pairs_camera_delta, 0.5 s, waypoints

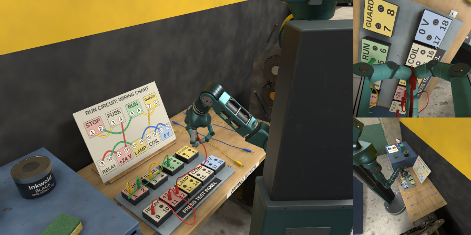R 83 100 1058, 4 87 49, 61 37 -70, 6, tips 0 -11 136, 10 6 138, -10 6 137. Base. Camera 757, -4 -87 -48

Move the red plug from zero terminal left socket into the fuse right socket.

position x=-139 y=+19 z=-15 rotation rx=-1.2 ry=-12.7 rz=-7.1 grip=+15 thumb thumb_x=+0 thumb_y=+22 thumb_z=-20 index index_x=-31 index_y=-18 index_z=-37 middle middle_x=+30 middle_y=-18 middle_z=-35 | base forward=+0 left=+0 turn_left=+0.0
